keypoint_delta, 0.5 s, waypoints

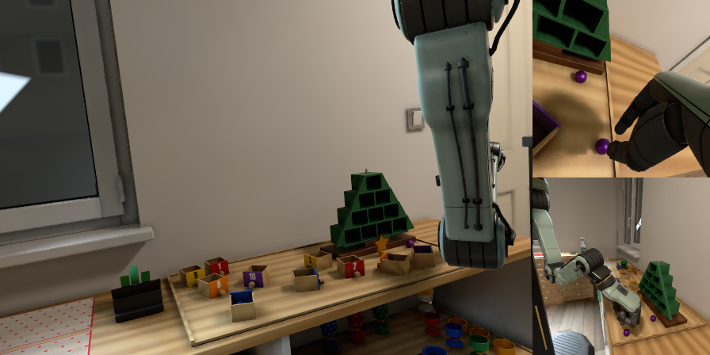R 512 320 1024, -1 100 0, 13 0 99, 4, tips 20 40 149, 21 73 150, 8 52 90, -13 48 80. Base. Camera 391, -1 10 99, 100 10 0

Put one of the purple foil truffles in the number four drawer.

R498510501502500496503500505t500496500i500503500m500500500r500500500 B501500500
